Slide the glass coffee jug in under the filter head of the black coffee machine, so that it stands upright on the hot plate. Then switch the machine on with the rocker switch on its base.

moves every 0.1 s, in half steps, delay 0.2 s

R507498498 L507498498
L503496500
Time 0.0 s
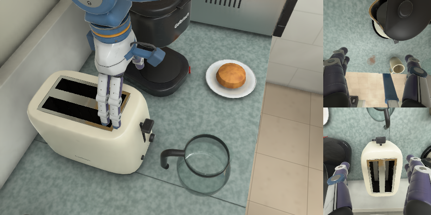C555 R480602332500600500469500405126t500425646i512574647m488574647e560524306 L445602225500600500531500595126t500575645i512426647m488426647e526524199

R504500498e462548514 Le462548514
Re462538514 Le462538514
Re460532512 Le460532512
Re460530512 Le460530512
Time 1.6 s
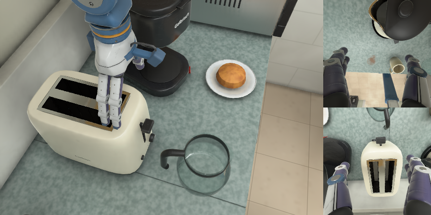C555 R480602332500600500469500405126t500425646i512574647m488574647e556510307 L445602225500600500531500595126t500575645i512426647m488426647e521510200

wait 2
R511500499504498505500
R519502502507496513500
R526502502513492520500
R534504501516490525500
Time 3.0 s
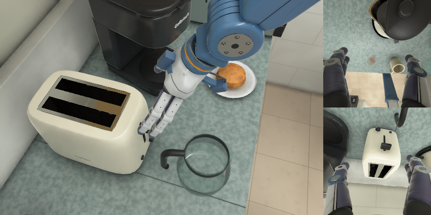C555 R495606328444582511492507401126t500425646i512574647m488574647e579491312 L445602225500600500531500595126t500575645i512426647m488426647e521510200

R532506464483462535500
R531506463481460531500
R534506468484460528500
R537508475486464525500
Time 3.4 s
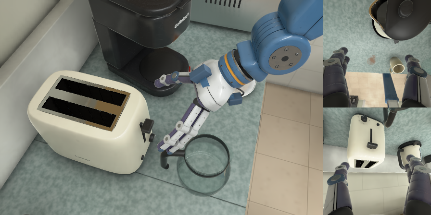C555 R500607320424563485518499402126t500425646i512574647m488574647e591501338 L445602225500600500531500595126t500575645i512426647m488426647e521510200

R538510484487466523500
R543512487490466520500
R547516491494468518500
R551520496494468518500
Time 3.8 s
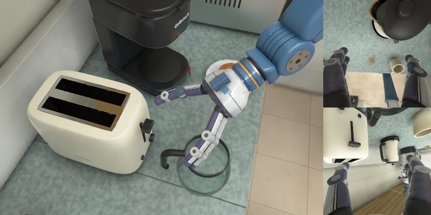C555 R506609313422546457546495411126t500425646i512574647m488574647e603519356 L445602225500600500531500595126t500575645i512426647m488426647e521510200

R555524504495468514500
R558528510498468509500
R557532514499470504500
R554532519502474501500
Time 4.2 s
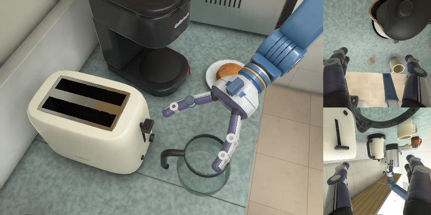C555 R515614312430534438566498425126t500425646i512574647m488574647e609531362 L445602225500600500531500595126t500575645i512426647m488426647e521510200

R547526518503480500500
R536518515503486500500
R525506510503492500500
R516498505
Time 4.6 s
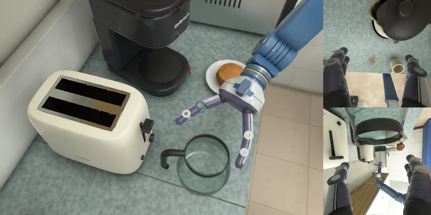C555 R523622315441533427578500437126t500425646i512574647m488574647e608536364 L445602225500600500531500595126t500575645i512426647m488426647e521510200

hold
hold
hold
hold
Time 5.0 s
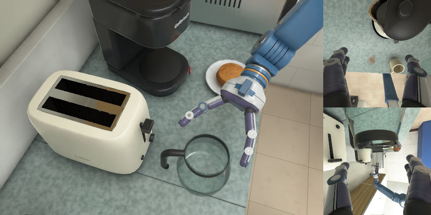C555 R524623315443534425579501439126t500425646i512574647m488574647e608536364 L445602225500600500531500595126t500575645i512426647m488426647e521510200

R513492503
R516490502
hold
hold
hold
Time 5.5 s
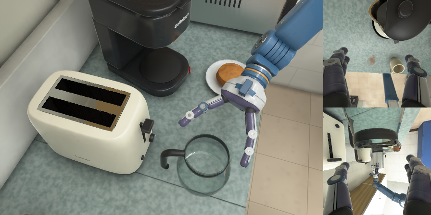C555 R525622315442534425579501439126t500425646i512574647m488574647e609536364 L445602225500600500531500595126t500575645i512426647m488426647e521510200

R512510504498504499500
R512526501497508500500t500505500i500495500m500495500
R510536500498510503500
R509538502498510503500
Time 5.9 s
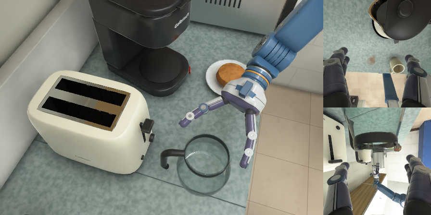C555 R525625315440533427578500437126t500426646i512573647m488573647e606537364 L445602225500600500531500595126t500575645i512426647m488426647e521510200

R506536499497510500500t500504500i500496500m500496500
R504532498497510500500i500496500m500496500
R502524497499508502500t500503500
R502518497t500501500i500499500m500499500
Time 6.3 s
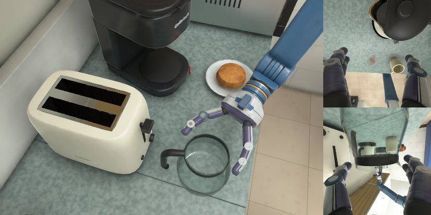C555 R524634314435530430573500432117t500432646i512566647m488566647e594540361 L445602225500600500531500595126t500575645i512426647m488426647e521510200

Rt500511503i500492502m500492502
R507500500500502500500t500503501i500497501m500497501
Rt500512502i500490501m500490501
Rt500498499i500502499m500502499
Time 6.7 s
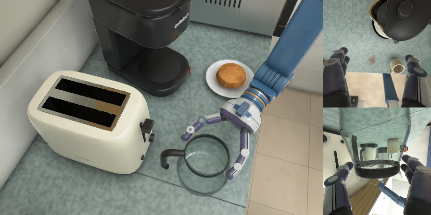C555 R523637313433529432572501430105t500439648i512561648m488561648e590542360 L445602225500600500531500595126t500575645i512426647m488426647e521510200

Rt500508500i500494500m500494500
Rt500498498i500500499m500500499
Rt500501498i500499499m500499499
Rt500495498i500504499m500499499
Rm500498499
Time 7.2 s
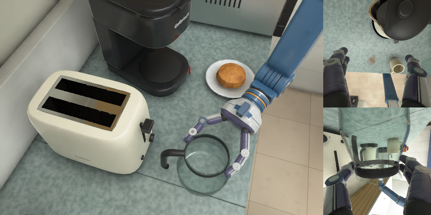C555 R523637313433529432571500430098t500442647i512557648m488557648e590542360 L445602225500600500531500595126t500575645i512426647m488426647e521510200

Rm500497500
Rm500496500
Rm500496500
Rm500496500
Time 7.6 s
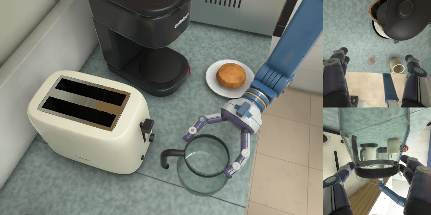C555 R524637313433529432571500430102t500438645i512561647m488554647e590542360 L445602225500600500531500595126t500575645i512426647m488426647e521510200

Rt500511501i500494501m500495500
R505498504t500523501i500485502m500486501
Rt500533499i500476501m500478500
Rt500529498m500475499
Rt500529498i500478500m500474499
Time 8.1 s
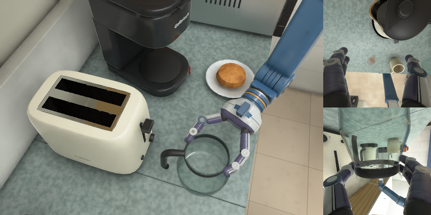C555 R523637313433529432572501430092t500446646i512556648m488553647e590542360 L445602225500600500531500595126t500575645i512426647m488426647e521510200

Rt500529497m500473498
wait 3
R508488503
R508478503501502498500
R511472506501510498500
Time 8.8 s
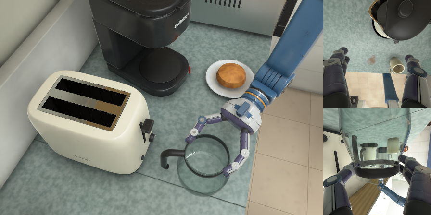C555 R523637313433529432572501430091t500446646i512556648m488553647e591542360 L445602225500600500531500595126t500575645i512426647m488426647e521510200

R513470510500518500500
R515474509499526502500
R517484511499532502500
R516490515500536500500
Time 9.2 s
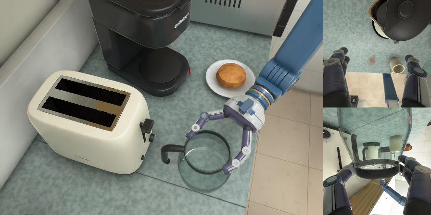C555 R524632314427529438565500424091t500446646i512556648m488553647e603541364 L445602225500600500531500595126t500575645i512426647m488426647e521510200

R514492518500536500500
R510494523500536500500
R508494526500536500500
R504492528500536500500
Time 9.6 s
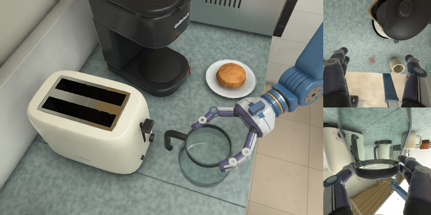C555 R524631317413528460542500409091t500446646i512555648m488553647e613546366 L445602225500600500531500595126t500575645i512426647m488426647e521510200

R500492530500536500500
R496492532501534498500
R493490535501536498500
R493490535500536500500
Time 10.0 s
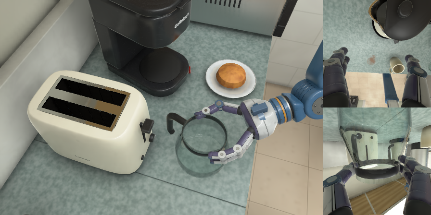C555 R522631324405529485516500401091t500446646i512555648m488552647e603544364 L445602225500600500531500595126t500575645i512426647m488426647e521510200

R490490535502536501500
R488486539502536501500
R487484540500536500500
R487482546500536503500
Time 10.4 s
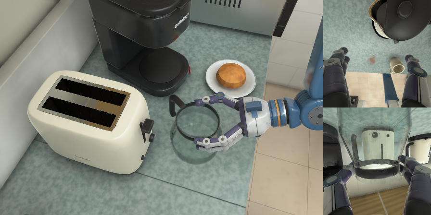C555 R519630332405529511489501401091t500446646i512555648m488552647e584539356 L445602225500600500531500595126t500575645i512426647m488426647e521510200

R485480549500536503500
R484480553499536502500
R483482555499536502500
R483484558502534501500
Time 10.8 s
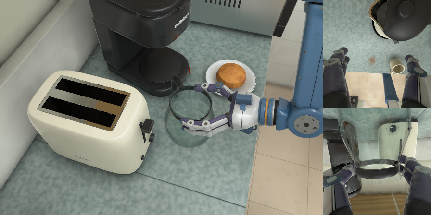C555 R515627343411529536462500407091t500446646i512555648m488552647e569532345 L445602225500600500531500595126t500575645i512426647m488426647e521510200

R482484559502532501500
R483486555499530502500
R487488546499524502500
R492490534502516501500
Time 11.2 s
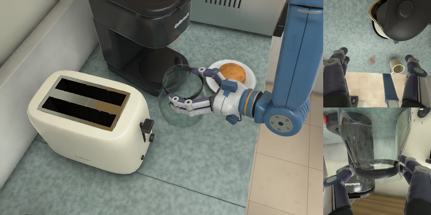C555 R510625356423529557441501419091t500446646i512555648m488552647e562528336 L445602225500600500531500595126t500575645i512426647m488426647e521510200

R494492524502510501500
R499494512
R503496502500502500500
hold
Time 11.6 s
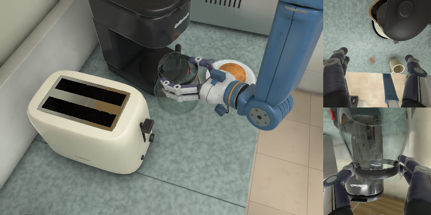C555 R508624363430529565432500426091t500446646i512555648m488552647e561526333 L445602225500600500531500595126t500575645i512426647m488426647e521510200

hold
hold
hold
R506496502
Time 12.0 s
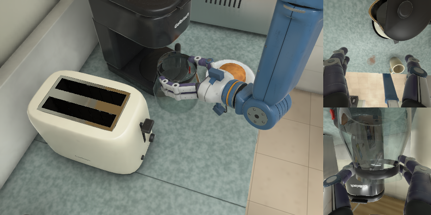C555 R508624363430529565432500427091t500446646i512555648m488552647e561526333 L445602225500600500531500595126t500575645i512426647m488426647e521510200

hold
R507498500
hold
hold
hold
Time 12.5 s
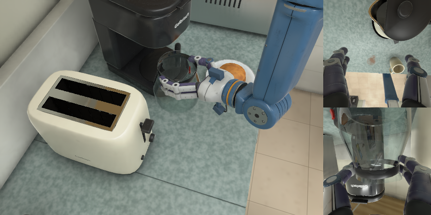C555 R508624363430529565432500427091t500446646i512555648m488552647e561526334 L445602225500600500531500595126t500575645i512426647m488426647e521510200

R498494519503504500500
R489490540503508500500
R483490555504514501500
R478494564506522502500
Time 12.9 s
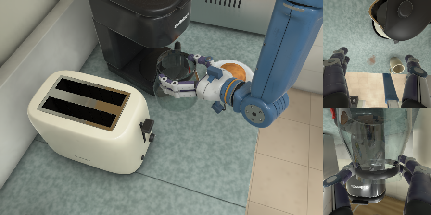C555 R506623367432528567430501429091t500446646i512555648m488552647e562526335 L445602225500600500531500595126t500575645i512426647m488426647e521510200

R476500567506528502500
R478504564506526502500
R482504557504520501500
R486502547503510500500
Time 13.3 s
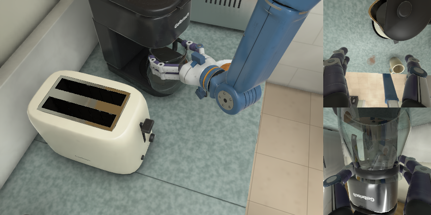C555 R500624382445525580418502443091t500446646i512555648m488552647e558530332 L444602225500600500531500595126t500575645i512426647m488426647e521510200

R489500540502504501500
R494500534
R496498525
R498498516
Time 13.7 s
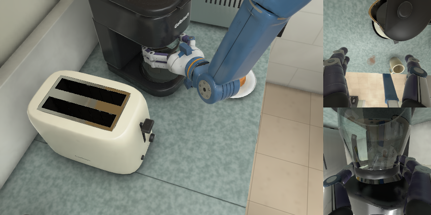C555 R497625392449524582415502447091t500446646i512555648m488552647e558534334 L445601225500600500531500595126t500575645i512426647m488426647e521510200

R499500512
R501502508
R505500504
R506500502
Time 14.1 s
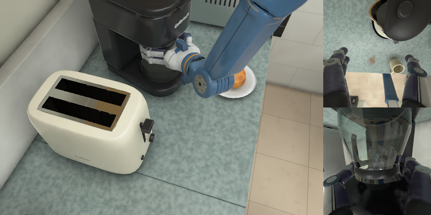C555 R495626395449524582415502447091t500446646i512555648m488552647e558536335 L445602225500600500531500595126t500575645i512426647m488426647e521510200

R507500500
Rt500522500i500484501m500481500
Rt500508500i500495500m500493500
Rt500499500i500501500m500501500
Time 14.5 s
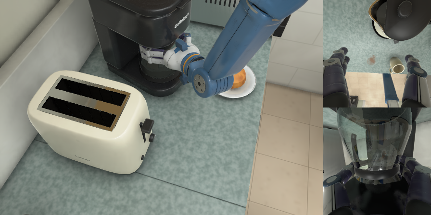C555 R495627395448524582415502447091t500446646i512556648m488552647e558537335 L445602225500600500531500595126t500575645i512426647m488426647e521510200

Rt500497500i500503500m500503500
Rt500496500i500505500m500505500
Rt500485500i500516500m500516500
Ri500513500m500513500
Rt500491499i500506499
Ri500498499
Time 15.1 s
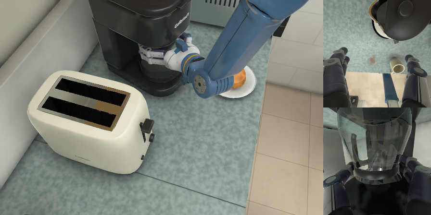C555 R495627395448524582416502447113t500435646i512567648m488563647e558537335 L445602225500600500531500595126t500575645i512426647m488426647e521510200

Rt500501500
hold
hold
hold
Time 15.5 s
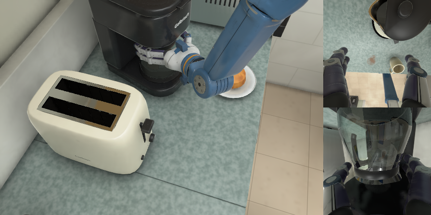C555 R495627395448524582416502447120t500430645i512568647m488568647e558537335 L445602225500600500531500595126t500575645i512426647m488426647e521510200

R515498484
R527498465498500499500
R539500452497498498500
R545508449494492495500
R542522465486484489500
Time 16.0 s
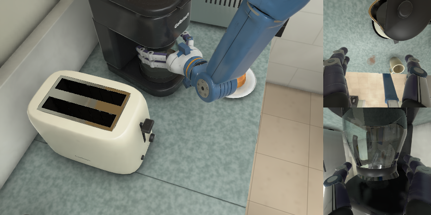C555 R498627390448525582416502446120t500430645i512568647m488568647e558534334 L445602225500600500531500595126t500575645i512426647m488426647e521510200

R538534484481478485500
R534540496478476486500
R532542502477474484500
R530540503477474484500
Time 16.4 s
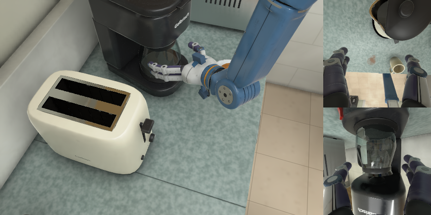C555 R506633382441538571424502435120t500430646i512568647m488568647e567532343 L445602225500600500531500595126t500575645i512426647m488426647e521510200

R529538505478474486500
R531538506478472486500
R534536506478472486500
R535532504479474484500
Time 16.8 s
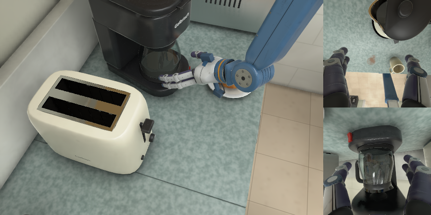C555 R511644382434556550438497421120t500430646i512568647m488568647e584535355 L445602225500600500531500595126t500575645i512426647m488426647e521510200

R537530501481476483500
R536524500482480484500
R530516498487484485500
R525510497491488488500
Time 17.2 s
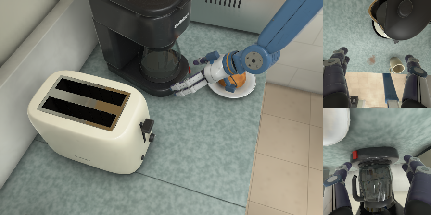C555 R517652382433569527454491412120t500430646i512568647m488568647e596538362 L445602225500600500531500595126t500575645i512426647m488426647e521510200

R521504496495492491500
R516498495
R512492494500500497500
hold
